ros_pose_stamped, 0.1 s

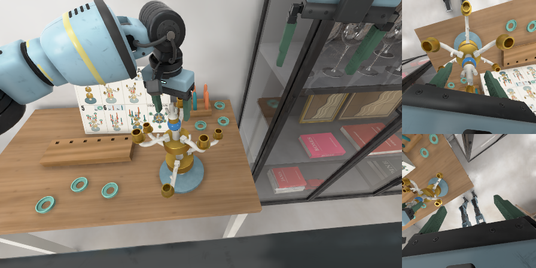R 430 -240 502, 0 -1 -100, -33 -94 1, 110. L 506 41 335, 0 2 -100, 45 89 2, 75. Base. Camera 133 -6 665, 65 -5 -75, -8 -100 0
right_pose: {position: {x: 0.4302, y: -0.2403, z: 0.5019}, orientation: {x: 0.986, y: -0.167, z: 0.000, w: 0.004}}
right_gripper: {position: 0.1100}
left_pose: {position: {x: 0.5059, y: 0.0409, z: 0.3347}, orientation: {x: -0.231, y: -0.973, z: -0.012, w: 0.002}}
left_gripper: {position: 0.0746}
base: {forward: 0.0000, left: 0.0000, turn_left: 0.000}

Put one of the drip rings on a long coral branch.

right_pose: {position: {x: 0.4301, y: -0.2404, z: 0.5018}, orientation: {x: 0.986, y: -0.167, z: 0.000, w: 0.004}}
left_pose: {position: {x: 0.5063, y: 0.0421, z: 0.3748}, orientation: {x: -0.231, y: -0.973, z: -0.010, w: 0.002}}
